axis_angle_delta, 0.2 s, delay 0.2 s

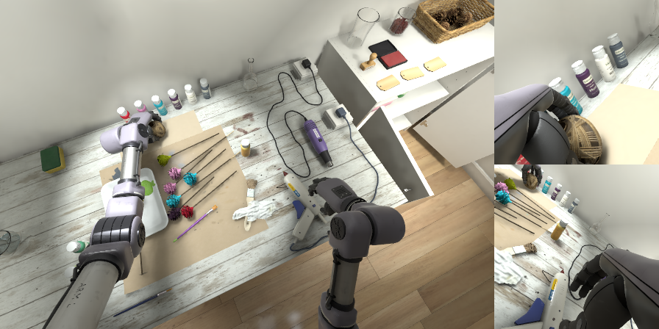R 350 -222 922, 0 0 -100, 94 34 0, 40, tips 15 19 124, 23 74 125, 5 74 125, -13 74 122, -34 75 109. L 683 340 806, 17 -14 -98, -99 0 -17, 57, tips 15 -9 124, 23 -80 125, 5 -82 125, -14 -79 122, -34 -76 110. Base. Camera 216 -2 1587, 36 -1 -93, -4 -100 0

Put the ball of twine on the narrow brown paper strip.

right position: 0.0 0.0 0.0; gripper: 4.1; thumb: 0.0 0.0 0.0; index: 0.0 0.0 0.0; middle: 0.0 0.0 0.1; ring: 0.0 0.0 0.0; little: 0.0 0.0 0.0
left position: 0.0 0.0 -0.5; rotation: 0.98 0.17 0.06 0.1; gripper: 4.3; thumb: 0.0 -0.3 0.0; index: 0.0 0.1 0.0; middle: 0.0 0.2 0.0; ring: 0.0 0.2 0.0; little: 0.0 0.0 0.0
